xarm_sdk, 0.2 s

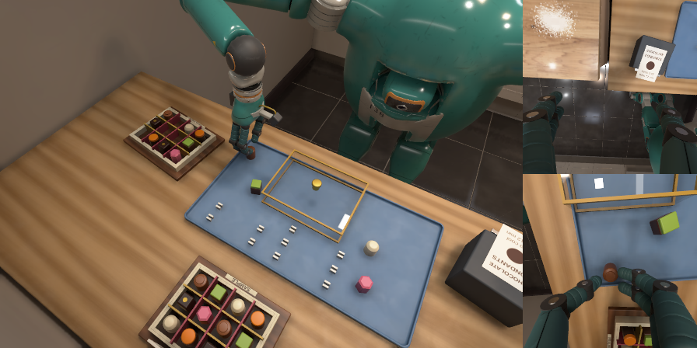R 392 -275 54, 0 -1 -100, 100 -3 0, 22, tips 0 -20 146, 12 19 147, -12 19 147. L 341 440 295, 0 0 -100, 0 -100 0, 126, tips 0 75 145, 12 -74 147, -12 -74 147. Base. Camera 816 25 614, -51 -32 -80, -52 85 -1
right.set_servo_cartesian([391.6, -275.1, 54.5, 179.7, 0.4, 88.1])
right.set_gripper_position(146)
right.move_thumb(0.0, -20.0, 146.0)
right.move_index(11.5, 18.8, 146.6)
right.move_middle(-11.5, 18.9, 146.7)
left.set_servo_cartesian([341.0, 439.8, 294.8, -180.0, 0.0, 0.0])
left.set_gripper_position(850)
left.move_thumb(0.0, 75.1, 145.4)
left.move_index(11.5, -74.1, 146.5)
left.move_middle(-11.5, -74.1, 146.5)
base.move(0.0, 0.0, 0.0)

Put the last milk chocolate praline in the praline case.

right.set_servo_cartesian([391.6, -275.1, 50.5, 179.7, 0.4, 88.1])
right.set_gripper_position(173)
right.move_thumb(0.0, -22.0, 145.0)
right.move_index(11.5, 20.9, 146.6)
right.move_middle(-11.5, 20.9, 146.7)
base.move(-0.1, -0.1, 0.0)
